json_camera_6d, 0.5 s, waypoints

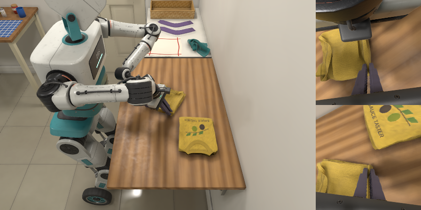R 61 38 1237, 44 55 71, -44 82 -37, 8. L -57 -5 1277, 43 56 71, -44 82 -38, 7. Base. Camera 956, 0 -68 -74
{"right": {"position": [0.061, 0.038, 1.237], "rotation": [0.786, 0.147, -0.600, -0.435, 0.821, -0.369], "gripper": 0.008}, "left": {"position": [-0.057, -0.005, 1.277], "rotation": [0.791, 0.146, -0.595, -0.437, 0.815, -0.381], "gripper": 0.007}, "base": [0.000, 0.000, 0.000]}

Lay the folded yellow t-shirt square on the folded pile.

{"right": {"position": [0.061, 0.039, 1.240], "rotation": [0.782, 0.160, -0.602, -0.434, 0.833, -0.344], "gripper": 0.007}, "left": {"position": [-0.057, -0.005, 1.281], "rotation": [0.785, 0.161, -0.598, -0.435, 0.831, -0.347], "gripper": 0.006}, "base": [0.000, 0.000, 0.000]}
